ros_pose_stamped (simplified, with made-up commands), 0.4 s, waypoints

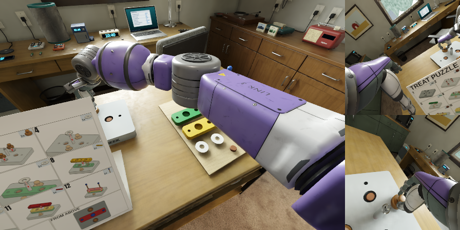R 694 55 69, 1 0 -100, 85 53 1, 15, tips 15 31 124, 24 61 125, 6 62 125, -10 43 56. L 453 398 348, 0 0 -100, -100 0 0, 96, tips 15 12 123, 21 -106 124, 4 -106 125, -13 -107 122. Base. Head -27 45. Camera 178 -37 441, 62 -32 -71, -46 -89 0
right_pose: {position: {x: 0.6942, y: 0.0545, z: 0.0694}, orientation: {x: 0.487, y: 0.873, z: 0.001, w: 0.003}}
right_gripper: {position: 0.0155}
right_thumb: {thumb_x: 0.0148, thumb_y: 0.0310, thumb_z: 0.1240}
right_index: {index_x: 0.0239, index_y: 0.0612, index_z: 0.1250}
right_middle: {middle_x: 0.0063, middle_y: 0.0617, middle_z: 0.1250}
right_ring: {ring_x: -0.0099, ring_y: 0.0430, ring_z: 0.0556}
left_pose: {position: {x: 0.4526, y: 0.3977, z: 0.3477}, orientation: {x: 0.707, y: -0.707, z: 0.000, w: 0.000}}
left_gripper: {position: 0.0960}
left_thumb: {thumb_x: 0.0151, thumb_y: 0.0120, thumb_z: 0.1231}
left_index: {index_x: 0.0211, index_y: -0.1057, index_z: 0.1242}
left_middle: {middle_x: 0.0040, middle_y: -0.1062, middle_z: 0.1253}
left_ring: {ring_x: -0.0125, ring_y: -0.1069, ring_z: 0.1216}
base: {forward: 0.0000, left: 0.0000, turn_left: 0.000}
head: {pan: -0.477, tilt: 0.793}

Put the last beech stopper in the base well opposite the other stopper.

right_pose: {position: {x: 0.6938, y: 0.0546, z: 0.0605}, orientation: {x: 0.487, y: 0.874, z: 0.000, w: 0.003}}
right_gripper: {position: 0.0010}
right_thumb: {thumb_x: 0.0174, thumb_y: 0.0461, thumb_z: 0.1190}
right_index: {index_x: 0.0228, index_y: 0.0537, index_z: 0.1230}
right_middle: {middle_x: 0.0058, middle_y: 0.0544, middle_z: 0.1218}
right_ring: {ring_x: -0.0098, ring_y: 0.0427, ring_z: 0.0559}
left_pose: {position: {x: 0.4527, y: 0.3978, z: 0.3475}, orientation: {x: 0.707, y: -0.707, z: 0.000, w: 0.001}}
